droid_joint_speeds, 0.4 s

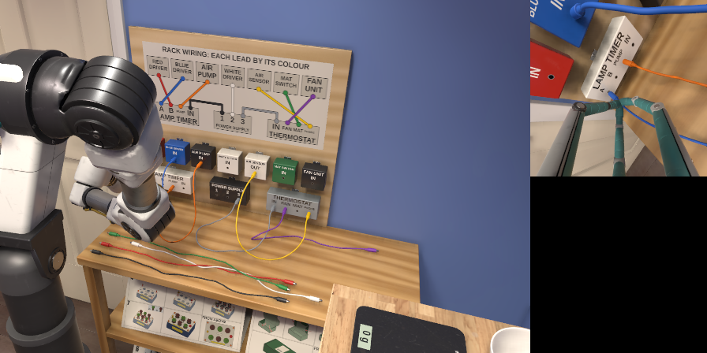R joints 28 -4 -65 60 -30 -64 -94, 672 82 835, 77 -14 -62, -61 11 -78, 0, tips 0 1 198, 6 4 201, -4 5 201. Torso joints 513. Base. Camera -521 -507 1629, 86 12 -50, 17 -99 4

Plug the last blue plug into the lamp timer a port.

[0.04, -0.01, 0.02, -0.04, 0.03, 0.03, -0.02, 0.65, 0.000, 0.000, 0.000, 0.000, 0.000, 0.000, 0.000, 0.000, 0.000, 0.000, 0.000, 0.000, 0.000]
